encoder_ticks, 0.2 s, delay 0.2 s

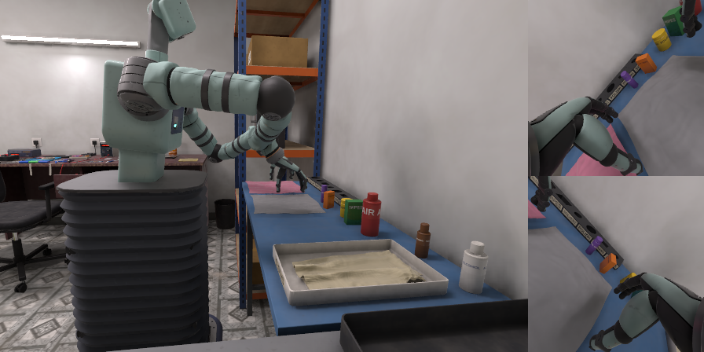R joints 87 37 -93 112 67 -95 136, 472 -32 87, 3 -1 -100, 100 -3 3, 70, tips 13 -2 104, 18 81 106, 3 81 105. L joints 31 38 -29 121 53 -106 80, 479 178 88, 3 0 -100, -100 4 -3, 70, tips 12 2 105, 18 -81 106, 4 -81 105. Torso joints 243. Base. Camera 265 -927 308, 12 97 -19, 99 -12 1
3043,2465,987,3319,2810,967,3598,70,13,-2,104,18,81,106,3,81,105,2395,2483,1719,3426,2656,837,2958,70,12,2,105,18,-81,106,4,-81,105,243,0,0,2048

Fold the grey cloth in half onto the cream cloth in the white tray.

2999,2438,972,3272,2749,1000,3585,70,13,-2,104,18,81,106,3,81,105,2367,2477,1693,3384,2581,921,2926,70,12,2,105,18,-81,106,4,-81,105,243,0,0,2048
